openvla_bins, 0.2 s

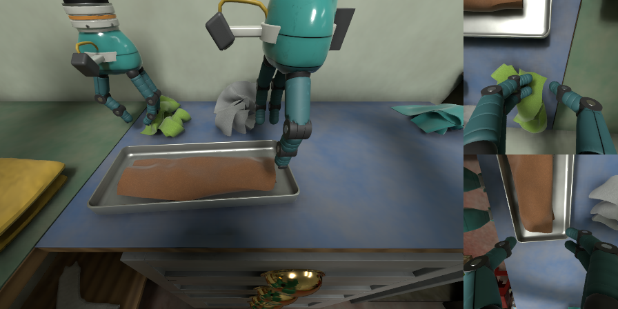R 60 -31 234, 0 73 68, -4 -68 73, 79, tips 0 -49 146, 12 48 147, -12 47 147. L -200 -82 349, 0 73 69, -100 2 -3, 27, tips 0 22 145, 12 -21 147, -12 -21 147. Base. Head 0 43. Camera 1048, 0 -73 -68

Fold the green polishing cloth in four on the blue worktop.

128 128 128 128 128 128 160 128 128 128 128 128 128 128 128 128 128 128 128 128 128 128 54 128 129 128 128 127 128 128 128 128 128 128 128 128 128
